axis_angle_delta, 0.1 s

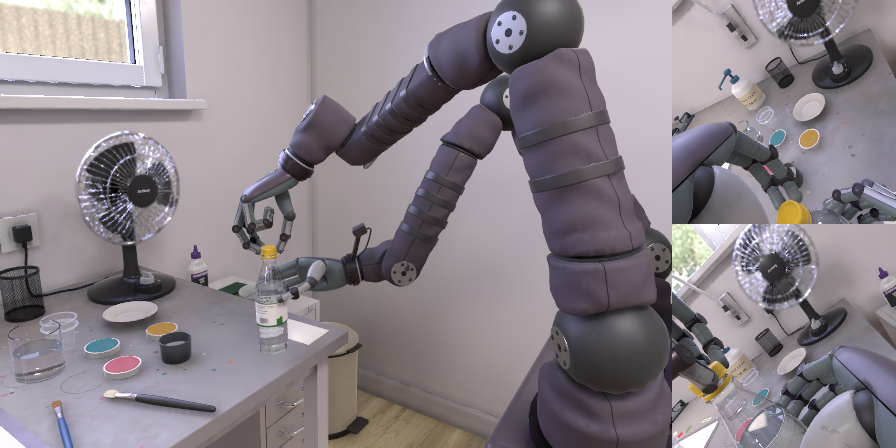R 615 149 116, 21 94 -26, 98 -22 0, 49, tips 16 10 140, 21 73 141, 4 74 140, -12 72 136, -27 72 121. L 618 152 207, 0 0 -100, -88 -48 0, 20, tips 16 -24 139, 24 -57 140, 4 -60 140, -9 -33 64, -23 -33 58. Camera 27 782 452, 56 -80 -23, -82 -57 1

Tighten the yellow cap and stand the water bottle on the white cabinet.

right position: 0.0 0.0 0.0; gripper: 3.4; thumb: 0.0 1.5 -0.2; index: 0.0 -0.9 -0.1; middle: 0.0 -0.5 -0.1; ring: 0.0 -0.3 -0.1; little: 0.0 0.0 0.0
left position: -0.1 0.0 0.0; rotation: 0.00 0.00 -1.00 21.0; gripper: 0.5; thumb: 0.3 -3.7 -1.5; index: -0.4 2.0 -0.9; middle: 0.0 2.1 -1.0; ring: 0.0 -0.1 -0.3; little: 0.0 -0.1 -0.3
